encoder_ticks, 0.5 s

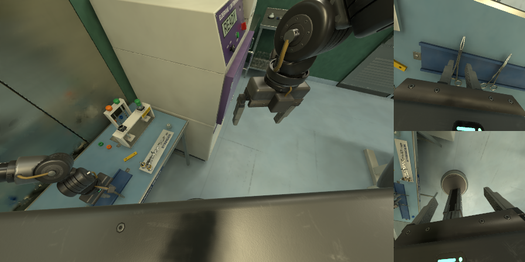R joints 128 32 -89 141 -76 36 -156, 339 -183 1337, 0 0 -100, 0 -100 0, 110. L joints 68 70 -121 128 -49 -36 21, 248 406 940, 0 0 -100, -90 43 0, 28. Torso joints 940. Camera 119 -3 1624, 55 -3 -83, -6 -100 0
3503,2410,1037,3650,1181,2460,273,110,2824,2844,668,3507,1491,1640,2291,28,940

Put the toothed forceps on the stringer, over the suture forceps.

3501,2410,1035,3649,1180,2458,269,110,2804,2803,640,3482,1538,1621,2289,28,941
